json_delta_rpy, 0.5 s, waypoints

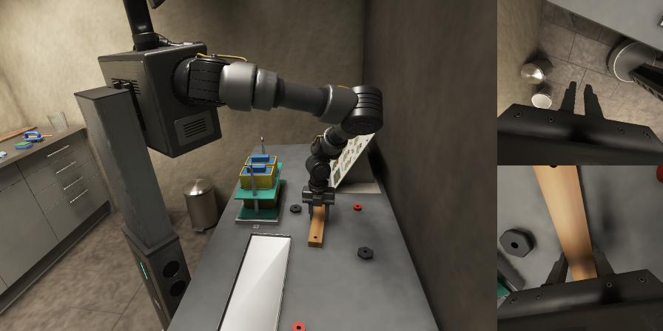R 384 -338 816, 0 0 -100, 49 -87 0, 44. L 507 430 1117, 0 0 -100, -76 -65 0, 16. Base. Camera -334 -848 1486, 57 69 -44, 73 -68 -13

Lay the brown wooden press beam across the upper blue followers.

{"right": {"position": {"x": -0.5, "y": 1.0, "z": 26.4}, "grip": 0.30}, "left": {"position": {"x": -0.1, "y": -0.2, "z": 0.1}, "rotation": {"roll": 0.0, "pitch": 0.1, "yaw": 0.0}}, "base": {"forward": 0.1, "left": 0.0, "turn_left": 0.0}}
